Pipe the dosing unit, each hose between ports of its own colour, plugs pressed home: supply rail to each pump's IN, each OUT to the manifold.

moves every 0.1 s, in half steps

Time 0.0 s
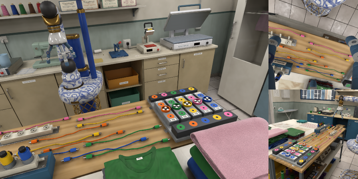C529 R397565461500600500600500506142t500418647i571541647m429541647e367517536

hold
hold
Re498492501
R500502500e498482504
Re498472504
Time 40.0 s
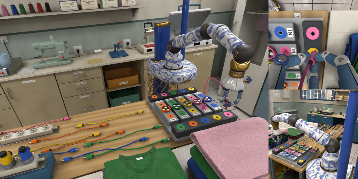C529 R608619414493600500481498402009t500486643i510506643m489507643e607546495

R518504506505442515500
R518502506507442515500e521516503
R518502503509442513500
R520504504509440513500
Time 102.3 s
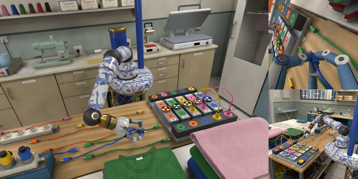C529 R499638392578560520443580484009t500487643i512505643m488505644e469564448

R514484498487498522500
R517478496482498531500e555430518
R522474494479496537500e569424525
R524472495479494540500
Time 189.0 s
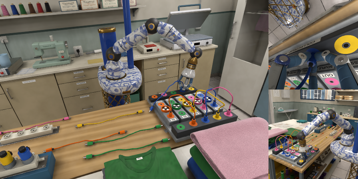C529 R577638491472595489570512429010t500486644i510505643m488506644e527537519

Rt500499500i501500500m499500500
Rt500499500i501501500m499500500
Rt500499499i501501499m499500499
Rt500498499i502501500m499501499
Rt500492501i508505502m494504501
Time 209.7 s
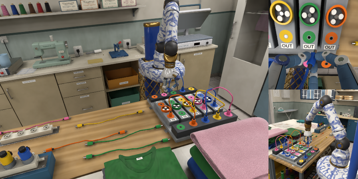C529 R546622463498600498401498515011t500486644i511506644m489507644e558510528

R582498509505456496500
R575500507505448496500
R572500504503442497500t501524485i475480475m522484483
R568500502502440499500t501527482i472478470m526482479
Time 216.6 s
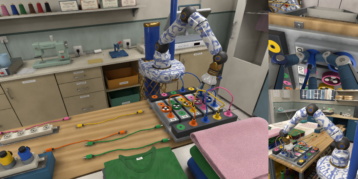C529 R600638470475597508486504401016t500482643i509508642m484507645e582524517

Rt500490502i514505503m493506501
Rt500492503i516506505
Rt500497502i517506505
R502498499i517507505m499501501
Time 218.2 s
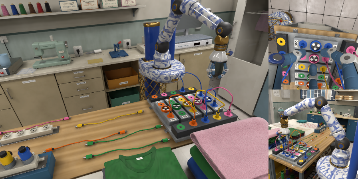C529 R611599462500600500487500401036t500474646i523513647m478513646e571512527

R499434498
R500462500
hold
hold
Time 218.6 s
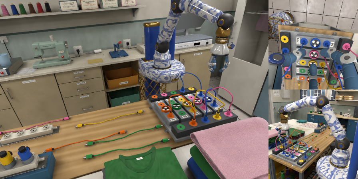C529 R611592462500600500487500401036t500474646i523513647m478513646e570511530

hold
B499497500
B498490500
B495480500
B492469500
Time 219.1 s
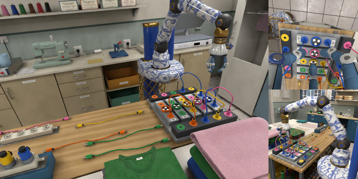C529 R607593462500600500487500401036t500474646i523513647m478513646e566511529

B490460499
B489455499
B488453499
B488453500
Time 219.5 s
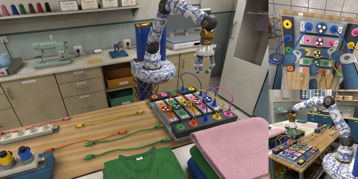C529 R588593461500600500487500401036t500474646i523513647m478513646e547511529

B489455500
B490460500
B492469499
B495479499
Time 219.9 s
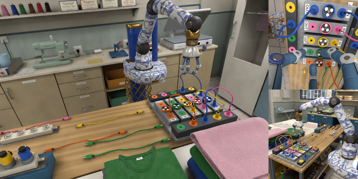C529 R570593461500600500487500401036t500474646i523513647m478513646e530511528

B498490500
hold
hold
hold
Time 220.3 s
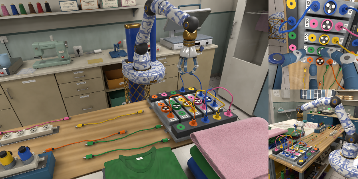C529 R568593461500600500487500401036t500474646i523513647m478513646e527511528

hold
hold
hold
R487506498502506499500t500501500i499500500
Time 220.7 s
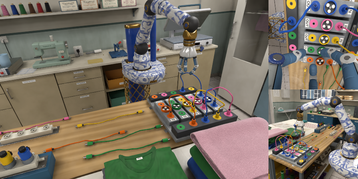C529 R568593461500600500486500401036t500474646i523513647m478513646e527511528

R469516492500514497500t500507498i490494496m510495496
R446530486500526494500t500502500i498499500m502499500
R426540482502536493500t500506498i491495497m508495497
R412546478503542492500t500515494i482490491m517490491
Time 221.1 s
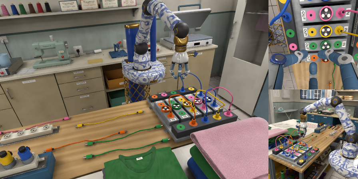C529 R556600458504600501466502406020t500480645i515509645m485509644e524510527

R408550476506544492500t500499501i503502501m497502501
R407552478506544492500m492505504
R408552476506544492500
R407550478506544492500i505503502
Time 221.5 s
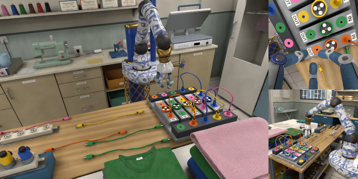C529 R537610453511599504439510421028t500478646i519511646m481511646e518512523

R407550478508544493500
R407552478508544493500
R408552476509544495500
R408552476509544495500
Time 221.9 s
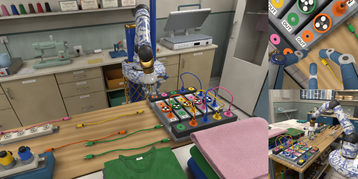C529 R518621448517598506418518446029t500477647i520512646m481511646e511517515

R408552476510544494500
R418552479509538495500
R430554484507532496500
R455558491506522498500
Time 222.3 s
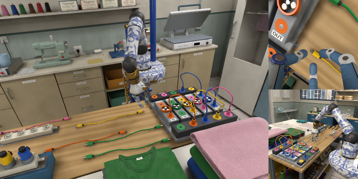C529 R502633444523597507408524470029t500477647i520512646m480511646e503525506

R478556496502512499500
R490544498
R497530500
R500514500
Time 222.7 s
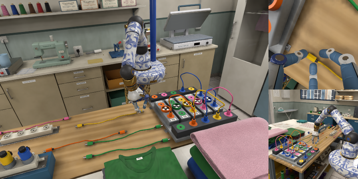C529 R500641443523597507407524473029t500477647i520512646m480511646e501531502

hold
hold
R501500502
hold
R500504506
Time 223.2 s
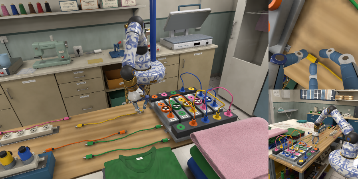C529 R500641443523597506407524473029t500477647i520512646m480511646e501531502

R496510514
R494520521500502500500
R494526527
R496526522500502500500
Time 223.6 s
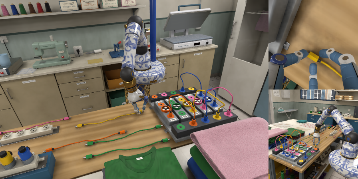C529 R499646448523597506407524474029t500477647i520512646m480511646e500530502

R496522514
R498518507
R500514503t500503500i498499500m502499500
R500508500t500505500i496498500m504498500
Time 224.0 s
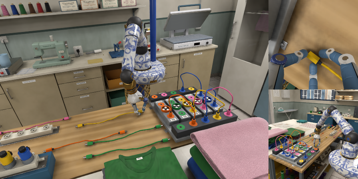C529 R499649449523597506406524474028t500478647i519511646m481511646e499532502

R497504500t500501500i496498500m504498500
R496504498t500499499i496498500m504498500
R496504498t500499499i496498500m504498500
R496504498t500504499i499500499m501500499
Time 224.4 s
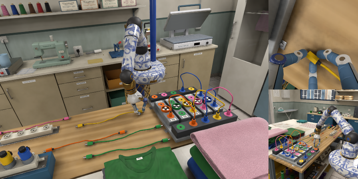C529 R498649449524597506406524474023t500476647i515508646m485508646e499532501

hold
Ri500501500
R496502498m500501500
hold
